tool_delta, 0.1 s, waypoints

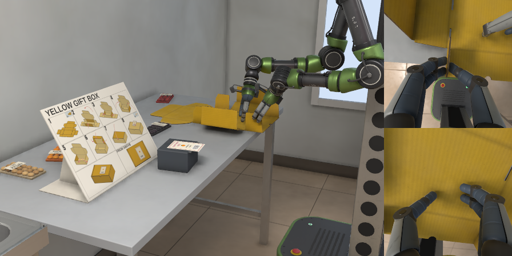R 233 609 2027, -16 98 10, 11 -9 99, 44, tips 0 -30 145, 12 31 147, -12 31 147. L 277 567 1863, -45 87 22, 44 0 90, 0, tips 0 6 145, 12 -8 146, -12 -8 146. Base. Camera 632, 0 31 95, 100 0 0

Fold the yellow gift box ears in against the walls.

R496500511497499501511t500488502i500500501m500500500 L512500501500492500500t500486492i500512495m500513495 B500500500
